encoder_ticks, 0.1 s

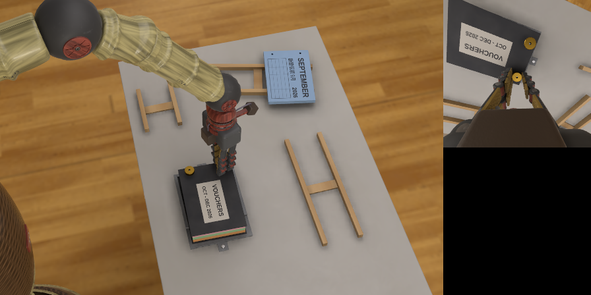R joints -10 44 30 71 1 36 169, 679 113 72, -1 0 -100, -34 94 1, 23. Torso joints 392. Base. Camera 481 -736 1455, 13 54 -83, 97 -24 -1
1938,2549,2388,2851,2055,2456,3971,23,392,0,0,2048

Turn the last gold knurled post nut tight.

1938,2551,2387,2849,2053,2458,3961,38,392,0,0,2048
